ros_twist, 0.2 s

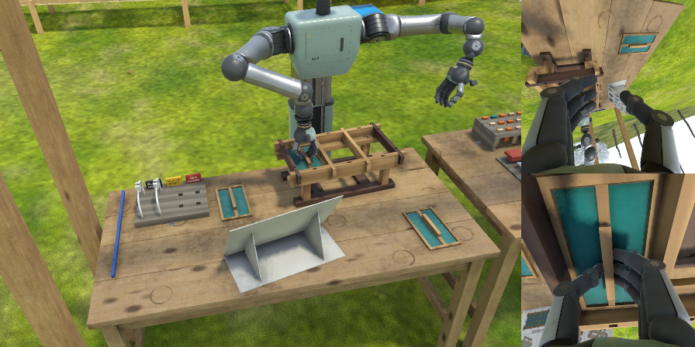R 384 -167 177, -1 4 -100, -5 100 4, 8, tips 0 -12 144, 23 13 146, 0 13 146, -23 13 146. L 454 406 381, 30 -49 -82, 95 8 29, 34, tips 0 27 145, 23 -25 146, 0 -25 147, -23 -25 147. Base. Camera 1926 -598 1251, -80 12 -59, 19 98 -6

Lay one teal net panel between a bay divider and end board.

right_twist: {linear: {x: -0.001, y: -0.001, z: -0.027}, angular: {x: 0.00, y: 0.00, z: 0.00}}
right_gripper: {position: 0.000}
right_thumb: {thumb_x: 0.000, thumb_y: 0.000, thumb_z: 0.000}
right_index: {index_x: 0.000, index_y: 0.000, index_z: 0.000}
right_middle: {middle_x: 0.000, middle_y: 0.000, middle_z: 0.000}
right_ring: {ring_x: 0.000, ring_y: 0.000, ring_z: 0.000}
left_twist: {linear: {x: 0.000, y: 0.000, z: 0.000}, angular: {x: 0.00, y: 0.00, z: 0.00}}
left_gripper: {position: 0.034}
left_thumb: {thumb_x: 0.000, thumb_y: 0.000, thumb_z: 0.000}
left_index: {index_x: 0.000, index_y: 0.000, index_z: 0.000}
left_middle: {middle_x: 0.000, middle_y: 0.000, middle_z: 0.000}
left_ring: {ring_x: 0.000, ring_y: 0.000, ring_z: 0.000}
cmd_vel: {linear: {x: 0.000, y: 0.000}, angular: {z: 0.00}}
